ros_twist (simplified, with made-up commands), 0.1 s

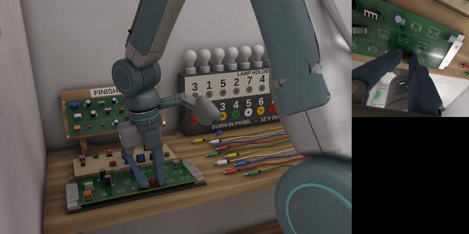R 450 -20 31, -4 -11 -99, -33 -94 12, 21. Base. Camera -98 347 398, 75 -58 -32, -62 -78 -3

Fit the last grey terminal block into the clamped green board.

twist: {linear: {x: -0.002, y: -0.004, z: 0.014}, angular: {x: 0.00, y: 0.00, z: 0.00}}
gripper: {position: 0.032}
cmd_vel: {linear: {x: 0.000, y: 0.000}, angular: {z: 0.00}}
